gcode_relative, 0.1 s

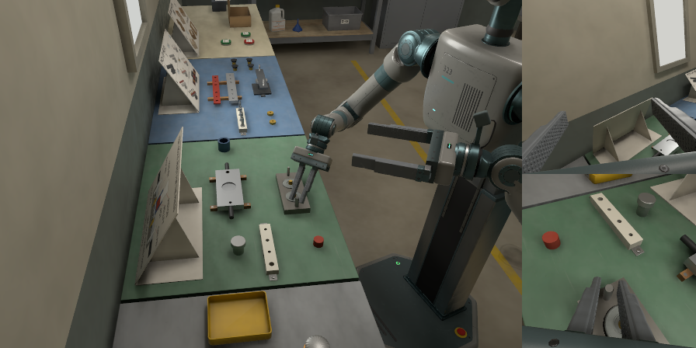R 521 -178 907, 56 41 -72, 59 -81 0, 26. L 585 186 1363, 66 -74 -7, -75 -66 -5, 128. Base. Camera 1071 744 1829, -33 -72 -61, -91 41 0

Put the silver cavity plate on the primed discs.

T1 G91 G1 X5.0 Y-4.6 Z7.3 A-0.8 B1.0 C0.9 S65.6
